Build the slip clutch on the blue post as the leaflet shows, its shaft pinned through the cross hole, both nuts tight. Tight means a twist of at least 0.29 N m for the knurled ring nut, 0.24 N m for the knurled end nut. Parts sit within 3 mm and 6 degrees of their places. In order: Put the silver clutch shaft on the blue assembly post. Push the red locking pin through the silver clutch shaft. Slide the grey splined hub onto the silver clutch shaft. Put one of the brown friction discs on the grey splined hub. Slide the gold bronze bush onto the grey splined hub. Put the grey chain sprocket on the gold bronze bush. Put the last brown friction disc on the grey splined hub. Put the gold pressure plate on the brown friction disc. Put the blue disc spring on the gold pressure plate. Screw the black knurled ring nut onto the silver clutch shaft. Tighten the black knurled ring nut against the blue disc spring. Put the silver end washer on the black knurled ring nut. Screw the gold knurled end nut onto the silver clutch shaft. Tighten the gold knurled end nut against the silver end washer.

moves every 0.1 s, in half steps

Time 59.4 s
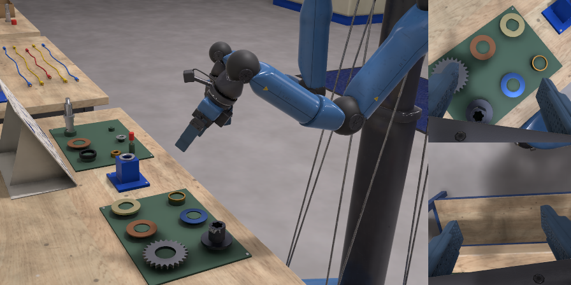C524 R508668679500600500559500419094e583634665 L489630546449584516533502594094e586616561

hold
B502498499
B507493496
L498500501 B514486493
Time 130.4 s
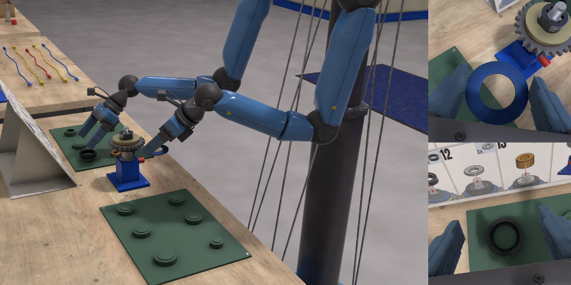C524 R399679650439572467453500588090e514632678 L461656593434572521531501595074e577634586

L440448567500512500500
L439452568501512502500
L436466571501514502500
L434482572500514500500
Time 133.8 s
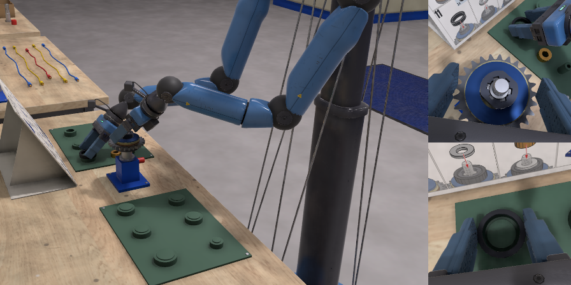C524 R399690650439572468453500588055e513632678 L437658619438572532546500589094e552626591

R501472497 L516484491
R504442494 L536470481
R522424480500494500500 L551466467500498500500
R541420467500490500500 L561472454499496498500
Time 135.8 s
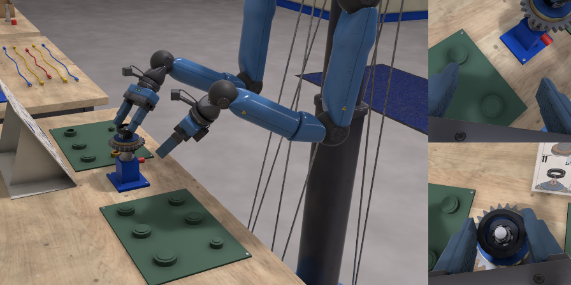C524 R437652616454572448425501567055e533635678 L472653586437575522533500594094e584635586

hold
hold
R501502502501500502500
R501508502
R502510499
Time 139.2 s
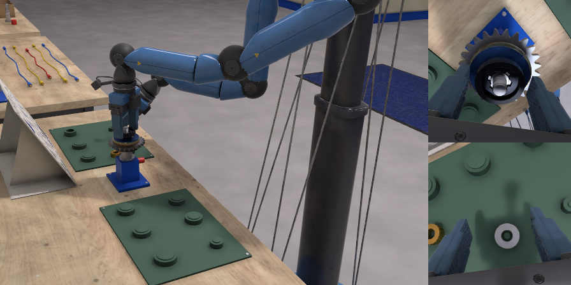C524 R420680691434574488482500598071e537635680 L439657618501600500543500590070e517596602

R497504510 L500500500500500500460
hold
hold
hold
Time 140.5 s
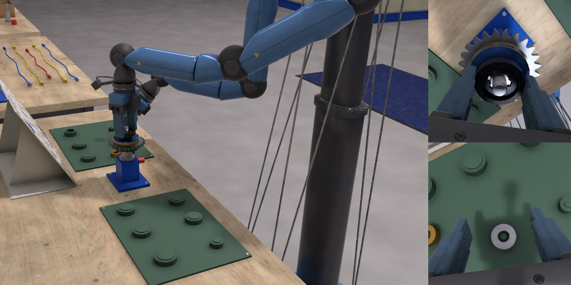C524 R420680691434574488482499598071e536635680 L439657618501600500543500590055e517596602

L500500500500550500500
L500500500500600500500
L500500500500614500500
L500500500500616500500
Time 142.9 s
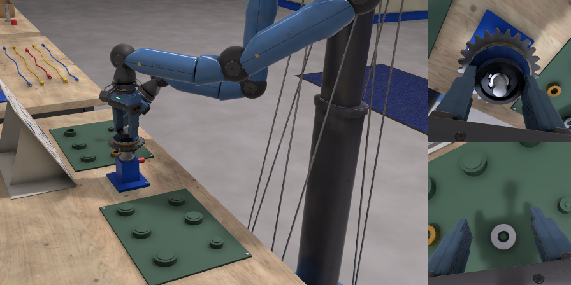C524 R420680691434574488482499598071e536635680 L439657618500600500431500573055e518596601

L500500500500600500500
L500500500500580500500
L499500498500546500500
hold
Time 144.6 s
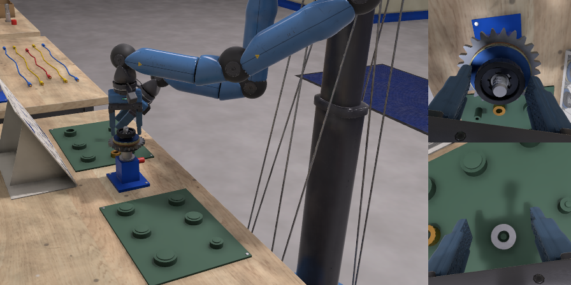C524 R420680691434574488482499598071e536635680 L439657618499600500405500470066e518597602

L502500499500382500500
L502498499500384500500
L500498500500384500500
L500498500500384500500
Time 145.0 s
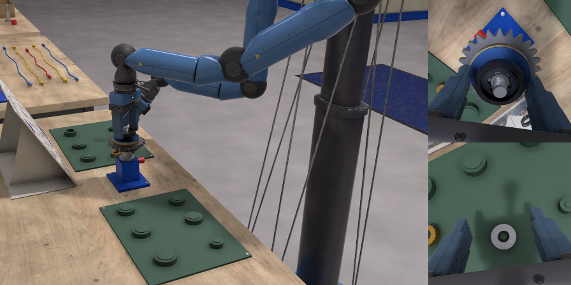C524 R420680691434574488482499598071e536635680 L439657618499600500454499411066e518597602

L500500500502384499500
L500500500502384499500
L500500500500384500500
L502500499500384500500
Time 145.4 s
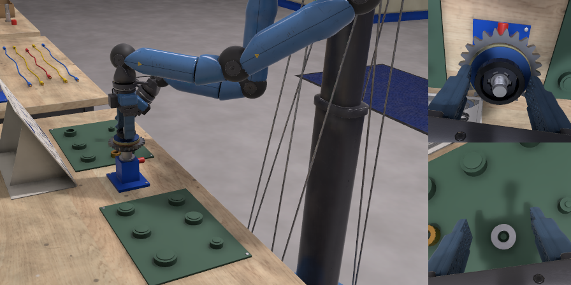C524 R420680691434574488482499598071e536635680 L439657618500600500550500414066e518596602

L502500499500384500500
L500500500500384500500
L501498502500384500500
L501498502500384500500
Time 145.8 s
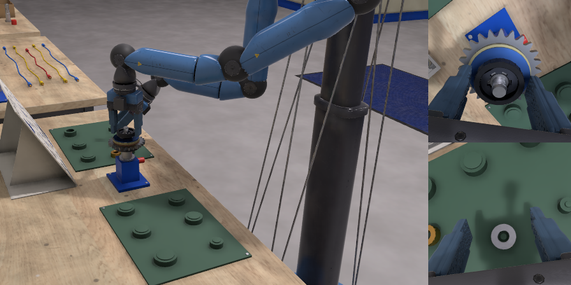C524 R420680691434574488482499598071e536635680 L439657618500600500599500485066e518596602

L500500500500384500500
L500500500500382500500
L500500500500386500460
L500498500500400500460
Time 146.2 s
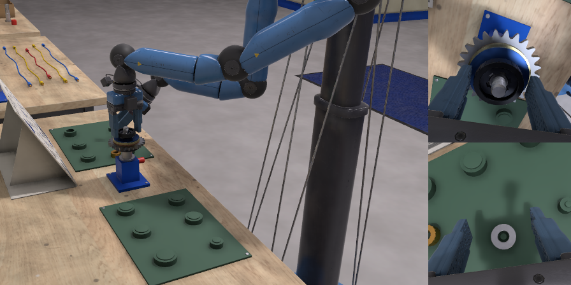C524 R420680691434574488482499598071e536635680 L439657618501600500574500568066e517596602

L500498500500420500460
L500498500500454500500
hold
L502500499500498500460
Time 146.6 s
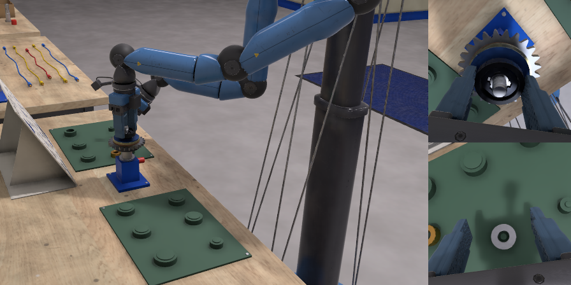C524 R420680691434574488482499598071e536635680 L439657618501600500543500590055e517596602

L502500499500500500490
L502500499500502500490
L500500500498502501490
hold
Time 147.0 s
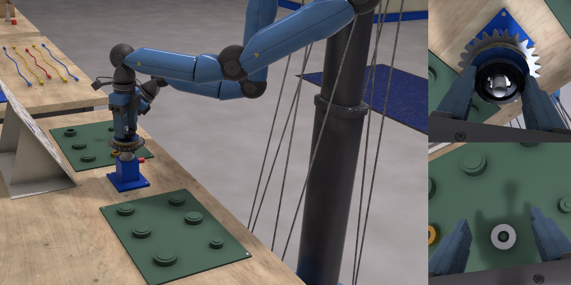C524 R420680691434574488482499598071e536635680 L439657618501600500543500590055e517596602

hold
L502500499500550500500
L502500499500600500500
L500500500500614500500
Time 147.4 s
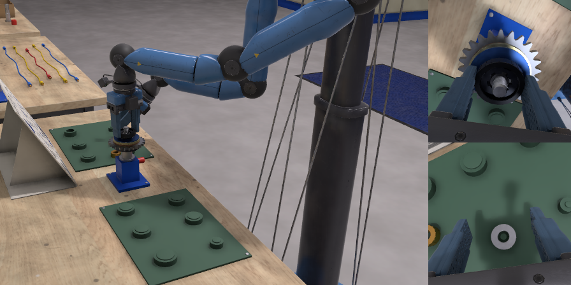C524 R420680691434574488482499598071e536635680 L439657618501600500580499560055e517596602

L500500500500616500500
L502500499501616502500
L502500499501616502500
L500500500500616500500
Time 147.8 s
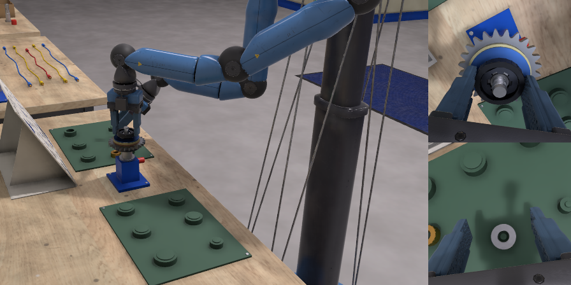C524 R420680691434574488482499598071e536635680 L439657618500600500599500486055e518597602

L501500502500616500500
L501500502500616500500
L500500500500618500500
L500500500502618499500
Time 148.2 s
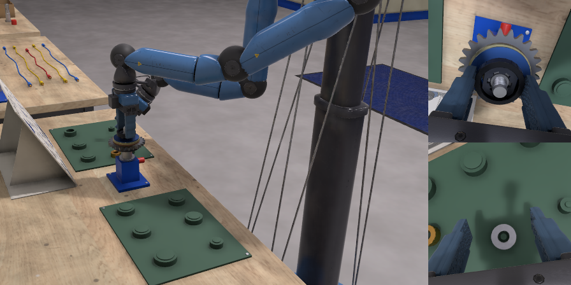C524 R420680691434574488482499598071e536635680 L439657618500600499550499414055e518596602

L500500500502616499500
L501500502500616500500
L501500502500616500500
L502500499502616499500
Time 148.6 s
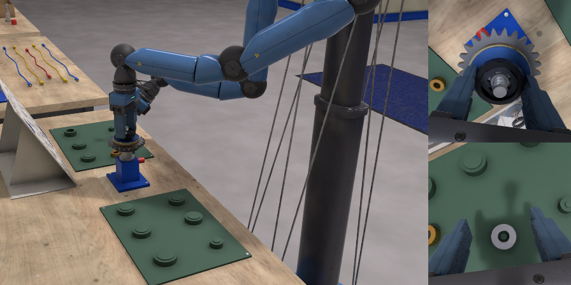C524 R420680691434574488482499598071e536635680 L439657618500600499454499411055e518596602

L502500499502616499500
L501500502500616500500
L501500502500616500500
L500500500502618499500
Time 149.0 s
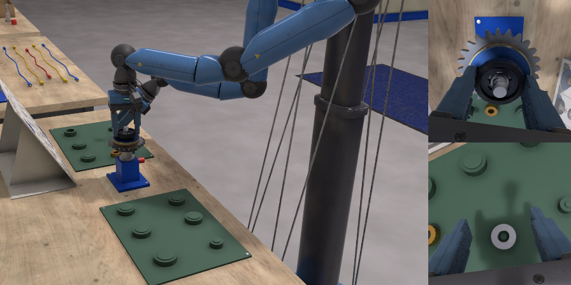C524 R420680691434574488482499598071e536635680 L439658618499600500405499469055e518597602

L502500499502618499500
L503500501500616500500
L501500502499616498500
L500500500499616498500
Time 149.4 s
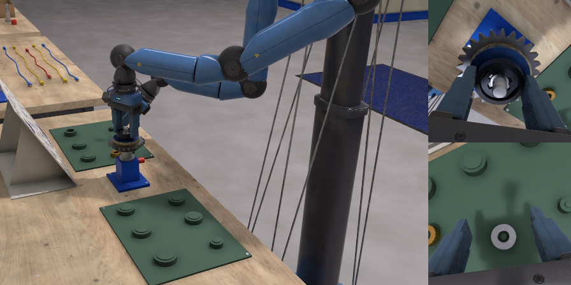C524 R420680691434574488482499598071e536635680 L439658618500600500424500565055e518596602

L502500499500614500511
L502500499500600500500
L502500499500580500500
L502498499500546500500
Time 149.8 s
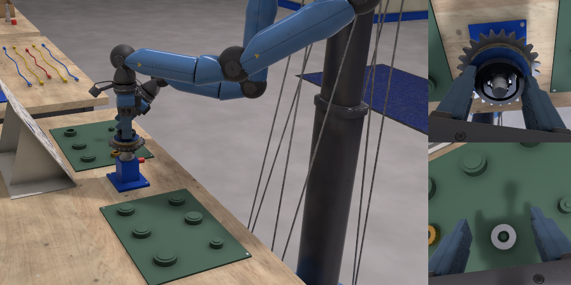C524 R420680691434574488482499598071e536635680 L439658618500600501482499598061e518597601

hold
L500500500498502501500
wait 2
L500498500
hold
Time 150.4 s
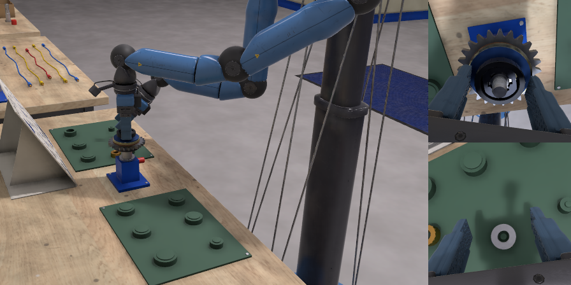C524 R420680691434574488482499598071e536635680 L439658618500600500484500599066e518597602

hold
L500500500500450500500
L500500500500400500500
L500500500500384500500
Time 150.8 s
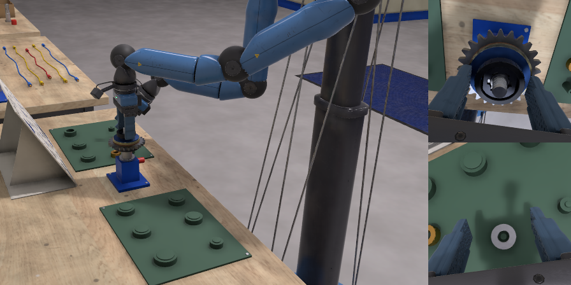C524 R420680691434574488482499598071e536635680 L439658618500600500459500591066e518596602

L500500500500384500500
L500500500500384500500
L500500500500384500500
L500500500500384500500
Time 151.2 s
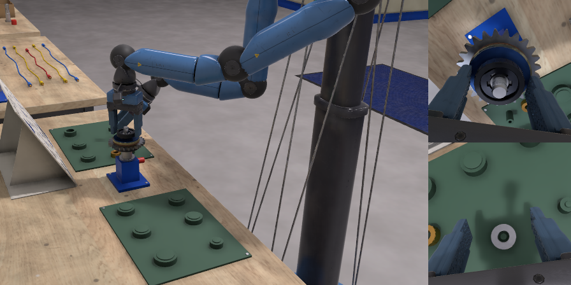C524 R420680691434574488482499598071e536635680 L439658618500600500403500525066e518596602

L500498500500384500500
L500498500500384500500
L500498500500384500500
L502500499500384500500
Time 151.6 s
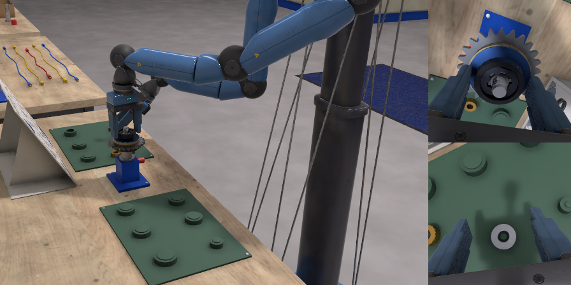C524 R420680691434574488482499598071e536635680 L439658618500600500420500440066e517596602

L502500499500384500500
L500500500500384500500
L500500500500384500500
L500500500500384500500
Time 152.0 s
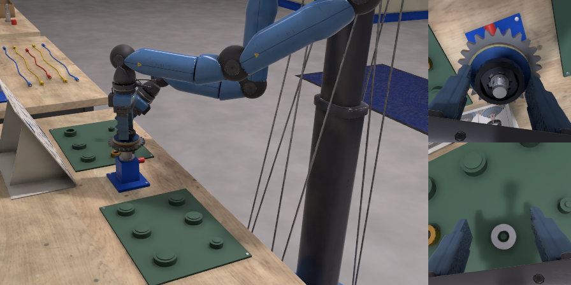C524 R420680691434574488482499598071e536635680 L439658618500600500508500400066e517596602

L500498500500384500500
L500498500500384500500
L502500499500384500500
L502500499500382500500
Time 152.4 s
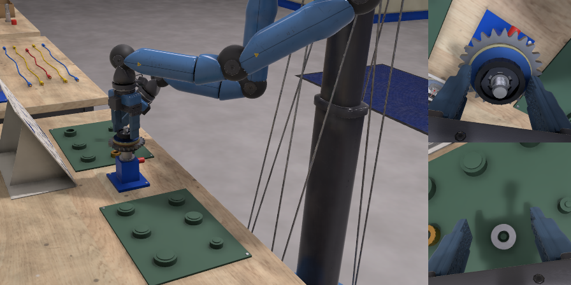C524 R420680691434574488482499598071e536635680 L439658618500600500583500444066e517596602

L500498500500382500500
L501498502500384500500
L501500502500384500500
L500500500500384500500
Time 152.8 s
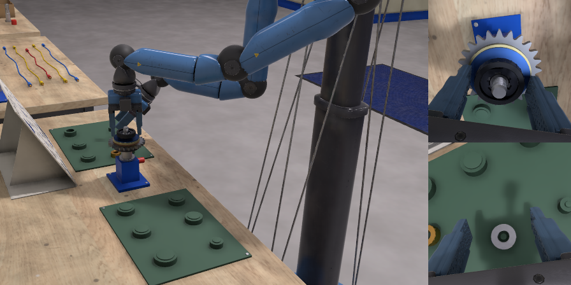C524 R420680691434574488482499598071e536635680 L439658618501600500595499530066e517596602

L500498500498386501460
L500500500498400501460
L500500500500420500460
L500500500500454500500
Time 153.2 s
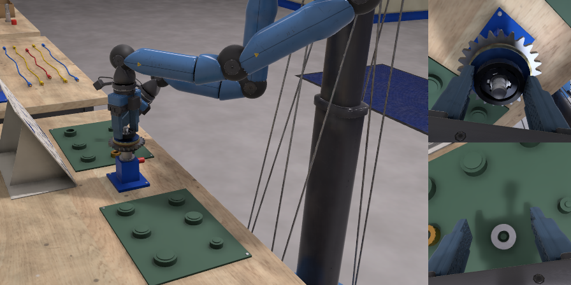C524 R420680691434574488482499598071e536635680 L439658618501600500549500587056e517596602

L502498499500486500460
L502498499500498500490
L500498500500500500490
L500498500500502500490
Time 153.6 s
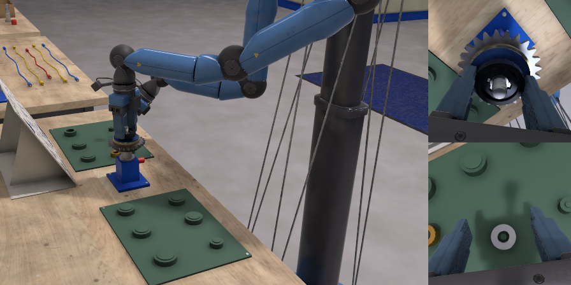C524 R420680691434574488482499598071e536635680 L439658618501600500542500591055e517596602

hold
hold
hold
hold
L502498499501550502500
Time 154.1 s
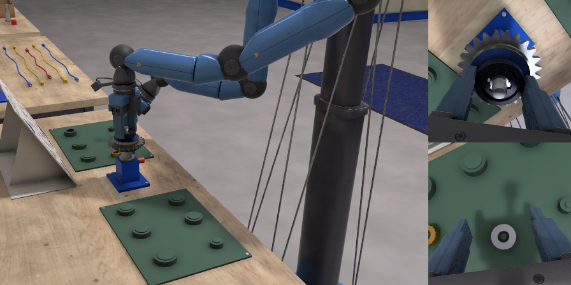C524 R420680691434574488482499598071e536635680 L439658618501600500543500590055e517596602

L502498499501600502500
L500498500500614500500
L500498500500616500500
L500498500500616500500
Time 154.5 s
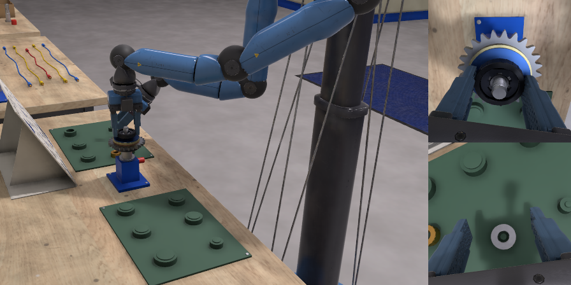C524 R420680691434574488482499598071e536635680 L439658618500600500598500519055e517596602

L500498500500616500500
L500498500500616500500
L500498500500616500500
L500498500500616500500
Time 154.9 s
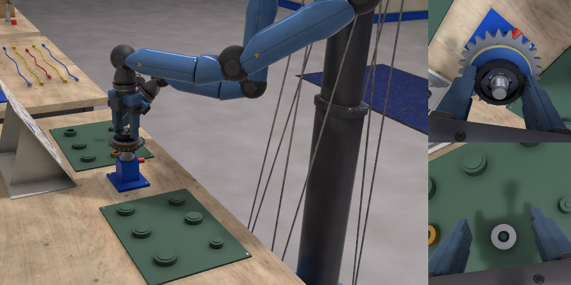C524 R420680691434574488482499598071e536635680 L439658618500600500576500435055e518596602

L500498500500616500500
L500498500500616500500
L500498500500616500500
L500498500500618500500
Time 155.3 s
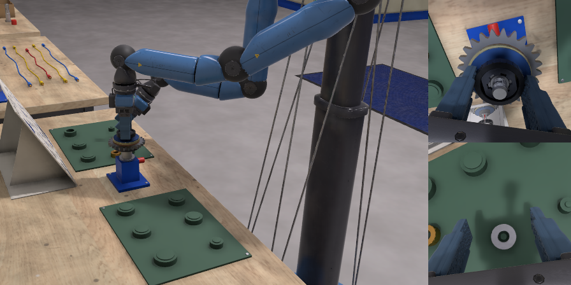C524 R420680691434574488482499598071e536635680 L439658618500600500508500400055e518597602

L500498500500616500500
L500498500500616500500
L500498500500616500500
L500498500500618500500
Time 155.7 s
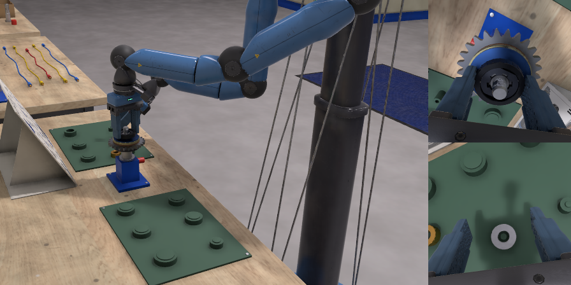C524 R420680691434574488482499598071e536635680 L439658618500600500420500440055e518597602

L500498500500618500500
L500498500500616500500
L501498502500616500500
L501498502500616500500
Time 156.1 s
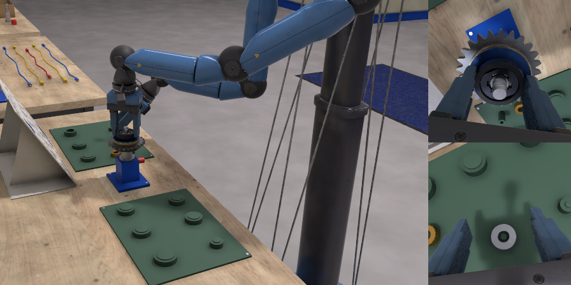C524 R420680691434574488482499598071e536635680 L439658618500600500403500525055e518596602

L501498502500616500500
L500498500500616500500
L500498500500614500511
L502498499500600500500
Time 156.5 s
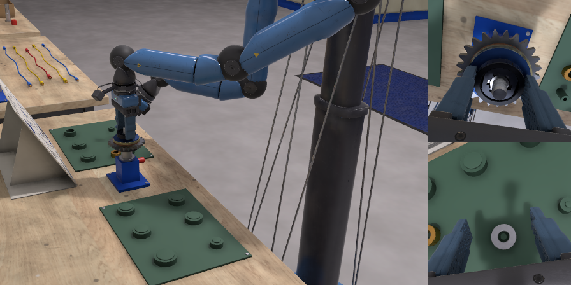C524 R420680691434574488482499598071e536635680 L439658618500600500448500586055e517596602

L502498499500580500500
L500498500500546500500
hold
L502500499500502500500
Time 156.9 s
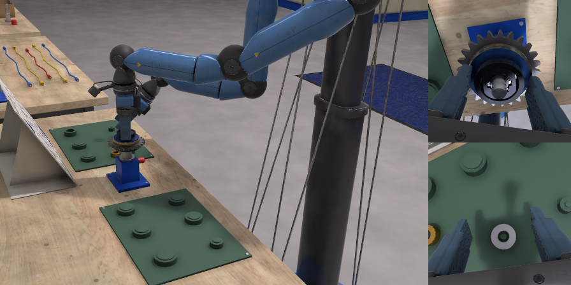C524 R420680691434574488482499598071e536635680 L439658618500600500484500599066e517596602

hold
hold
hold
L501500502500450500500
L501500502500400500500
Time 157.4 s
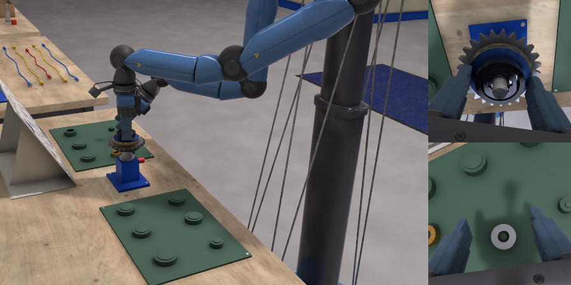C524 R420680691434574488482499598071e536635680 L439658618500600500469500595066e517596602

L500500500500384500500
L500500500500384500500
L500500500500384500500
L500500500500384500500
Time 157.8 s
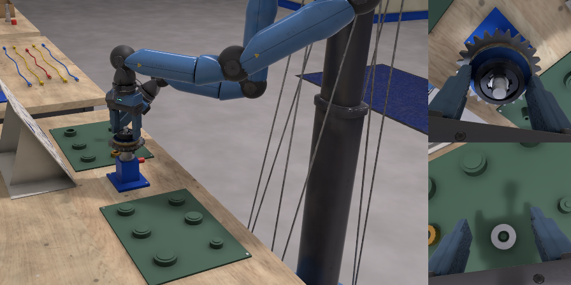C524 R420680691434574488482499598071e536635680 L439658618500600500407500536066e518596602

L500498500500384500500
L500498500500384500500
L502500499500384500500
L502500499500382500500
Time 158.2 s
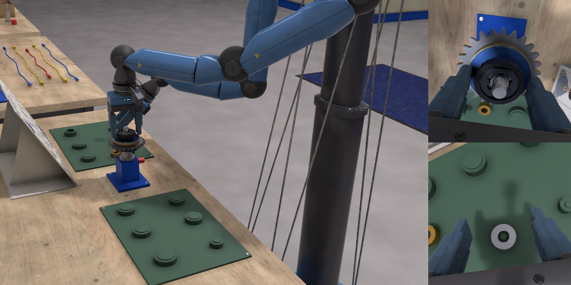C524 R420680691434574488482499598071e536635680 L439658618500600500414500449066e518597602

L500500500500384500500
L500500500500384500500
L500498500500384500500
L500498500500384500500
